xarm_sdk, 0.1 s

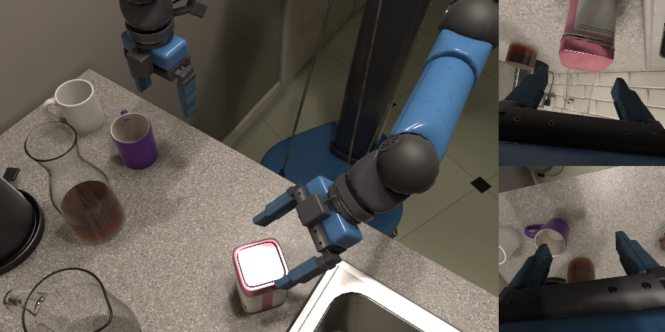R 622 -149 204, 0 0 -100, 0 100 0, 94. L 735 151 153, 59 -47 -66, 62 78 0, 94. Camera 977 279 745, -47 -34 -81, -57 82 -1
right.set_servo_cartesian([621.8, -149.4, 204.2, 180.0, 0.0, 180.0])
right.set_gripper_position(850)
left.set_servo_cartesian([735.2, 150.8, 153.0, -179.7, 48.6, 141.8])
left.set_gripper_position(846)

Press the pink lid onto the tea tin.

right.set_servo_cartesian([621.3, -149.1, 204.5, 180.0, 0.1, 180.0])
left.set_servo_cartesian([711.4, 169.4, 178.5, -179.7, 48.6, 141.8])
